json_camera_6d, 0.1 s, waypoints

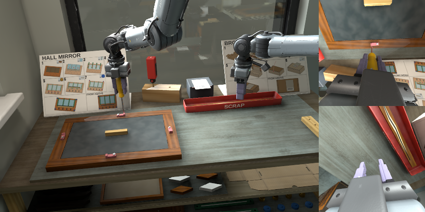R 339 -50 1203, 6 88 47, 40 -45 80, 40. L -167 -67 1253, 6 88 47, -99 -1 16, 27. Base. Camera 671, -6 -88 -47
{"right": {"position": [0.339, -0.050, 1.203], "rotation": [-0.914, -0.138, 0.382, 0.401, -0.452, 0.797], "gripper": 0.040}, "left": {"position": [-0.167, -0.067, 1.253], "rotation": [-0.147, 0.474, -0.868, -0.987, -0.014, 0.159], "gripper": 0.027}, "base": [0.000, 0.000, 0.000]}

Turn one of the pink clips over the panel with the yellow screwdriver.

{"right": {"position": [0.338, -0.050, 1.203], "rotation": [-0.914, -0.140, 0.380, 0.400, -0.449, 0.799], "gripper": 0.040}, "left": {"position": [-0.166, -0.060, 1.239], "rotation": [-0.135, 0.475, -0.869, -0.989, -0.012, 0.148], "gripper": 0.000}, "base": [0.000, 0.000, 0.000]}
